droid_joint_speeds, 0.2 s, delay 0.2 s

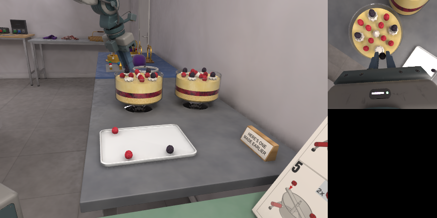R joints -10 19 -26 93 13 46 -10, 638 -100 198, 41 -8 -91, -16 -99 1, 20. Torso joints 467. Base. Camera -53 -604 360, 83 42 -37, 46 -89 4

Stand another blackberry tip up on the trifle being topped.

[0.01, 0.03, 0.01, -0.03, 0.01, 0.01, 0.00, 0.82, 0.000, 0.000, 0.000, 0.00]
